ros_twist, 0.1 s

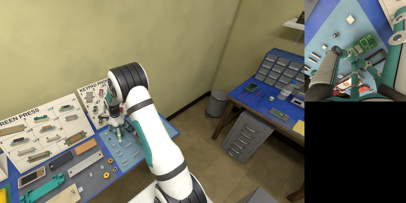R 610 -38 41, 0 0 -100, -6 -100 0, 5, tips 0 -11 133, 112 -37 129, 7 7 134, -7 7 134, -113 -37 129. Base. Camera 10 137 850, 58 -43 -69, -60 -80 0

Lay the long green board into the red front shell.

twist: {linear: {x: 0.002, y: 0.005, z: -0.012}, angular: {x: 0.00, y: 0.00, z: -0.04}}
gripper: {position: 0.028}
thumb: {thumb_x: 0.000, thumb_y: -0.035, thumb_z: 0.000}
index: {index_x: 0.000, index_y: 0.000, index_z: 0.000}
middle: {middle_x: 0.022, middle_y: 0.030, middle_z: 0.003}
ring: {ring_x: -0.022, ring_y: 0.030, ring_z: 0.003}
little: {little_x: 0.000, little_y: 0.000, little_z: 0.000}
cmd_vel: {linear: {x: 0.000, y: 0.000}, angular: {z: 0.00}}
